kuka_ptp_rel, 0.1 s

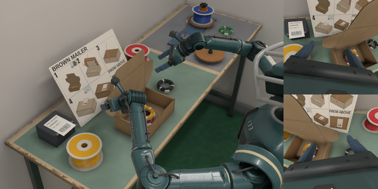R joints 96 47 -78 94 74 -60 27, 625 -172 207, 70 32 -64, 42 -91 1, 95. L joints 98 46 -81 94 75 -59 28, 626 163 208, 70 -33 -64, -42 -91 0, 95. Torso joints 253. Base. Camera -46 990 1121, 43 -65 -63, -83 -56 1

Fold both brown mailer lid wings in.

R: PTP_REL {A1 -0.77, A2 -1.21, A3 -0.20, A4 -1.45, A5 -0.64, A6 0.98, A7 -0.39}
L: PTP_REL {A1 -0.82, A2 -1.10, A3 -0.28, A4 -1.41, A5 -0.74, A6 0.97, A7 -0.18}
